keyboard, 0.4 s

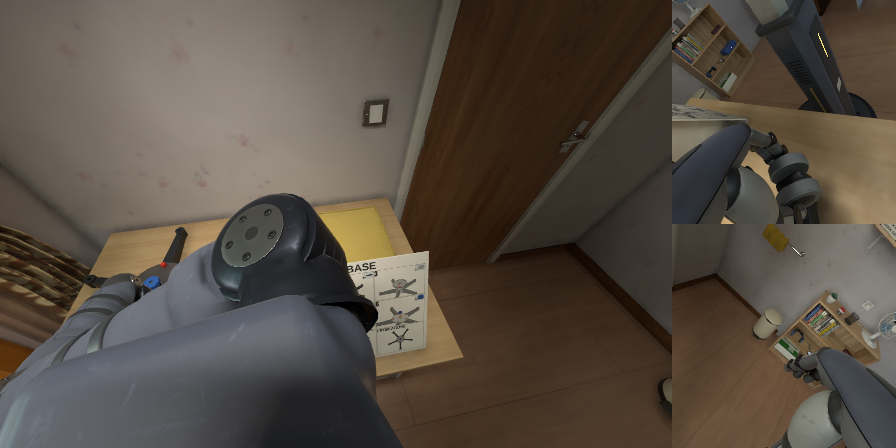R 489 241 -244, 0 100 0, 95 0 32, 96, tips 15 -12 123, 21 106 124, 4 106 125, -13 107 122, -28 104 102. L -395 699 192, -4 100 -2, -87 -3 50, 40, tips 16 -18 124, 24 -73 125, 6 -72 124, -10 -43 56, -22 -42 51. Base. Head 72 48. Camera 770, 0 74 67, 100 0 0

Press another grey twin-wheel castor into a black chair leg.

L> r19 x15 index -1 2 -1
